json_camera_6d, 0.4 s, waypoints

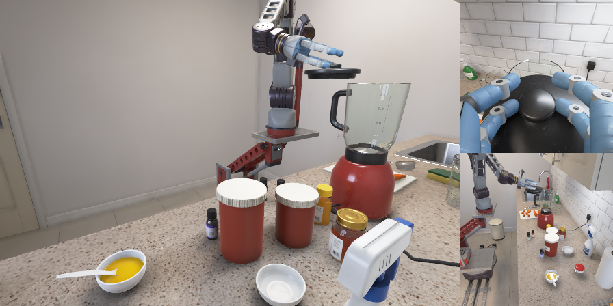R 287 -265 663, 70 49 -52, -68 22 -70, 37, tips 18 -26 146, 18 26 146, -18 30 147, -18 -30 147. Base. Camera 366, -1 -96 -29
{"arm": {"position": [0.287, -0.265, 0.663], "rotation": [0.230, -0.840, -0.491, -0.679, 0.223, -0.699], "gripper": 0.037, "thumb": [0.018, -0.026, 0.146], "index": [0.018, 0.026, 0.146], "middle": [-0.018, 0.030, 0.147], "ring": [-0.018, -0.030, 0.147]}, "base": [0.000, 0.000, 0.000]}

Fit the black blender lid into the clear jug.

{"arm": {"position": [0.322, -0.257, 0.634], "rotation": [0.230, -0.840, -0.491, -0.679, 0.223, -0.699], "gripper": 0.036, "thumb": [0.018, -0.026, 0.146], "index": [0.018, 0.027, 0.147], "middle": [-0.018, -0.009, 0.131], "ring": [-0.018, 0.009, 0.132]}, "base": [0.000, 0.000, 0.000]}
